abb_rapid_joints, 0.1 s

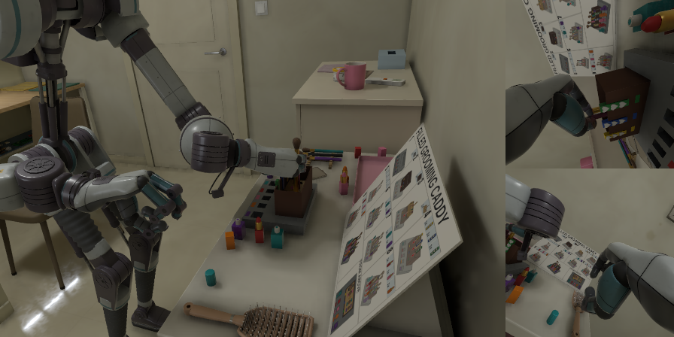R joints -16 57 -1 132 -36 -29 84, 529 -341 162, 67 6 -74, 74 7 67, 12, tips 24 36 133, 26 81 135, 9 54 93. L joints 48 3 -58 90 -48 -103 6, 689 9 139, 19 91 -38, -98 18 -6, 0, tips 22 -45 153, 24 -71 155, 9 -55 79. Torso joints 517. Base. Camera 864 -794 528, -31 84 -44, 95 31 -7
T_ROB_R: MoveAbsJ [-16.3,56.6,-1.1,131.9,-36.4,-29.5,84.4], vmax, fine, tool0;
T_ROB_R: g_MoveTo 11.7;
T_ROB_R: Set_thumb [24.4,35.6,132.8];
T_ROB_R: Set_index [26.1,81.1,135.1];
T_ROB_R: Set_middle [8.9,54.2,92.6];
T_ROB_L: MoveAbsJ [48.5,3.5,-58.2,90.1,-48.4,-103.3,6.3], vmax, fine, tool0;
T_ROB_L: g_MoveTo 0.0;
T_ROB_L: Set_thumb [22.4,-44.8,152.6];
T_ROB_L: Set_index [24.2,-70.8,155.1];
T_ROB_L: Set_middle [8.5,-55.4,78.9];
Set_torso [517.2];
Set_base [0.0,0.0,0.0];

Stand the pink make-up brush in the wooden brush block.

T_ROB_R: g_MoveTo 11.5;
T_ROB_R: Set_thumb [24.4,35.5,132.8];
T_ROB_R: Set_index [26.0,80.5,135.1];
T_ROB_R: Set_middle [8.9,54.1,92.7];
T_ROB_L: MoveAbsJ [48.4,3.5,-58.3,89.9,-48.5,-103.1,6.5], vmax, fine, tool0;
T_ROB_L: g_MoveTo 0.1;
T_ROB_L: Set_thumb [24.8,-53.1,150.5];
T_ROB_L: Set_index [25.3,-62.8,152.6];
T_ROB_L: Set_middle [8.5,-55.5,78.8];
Set_base [0.1,0.2,0.0];
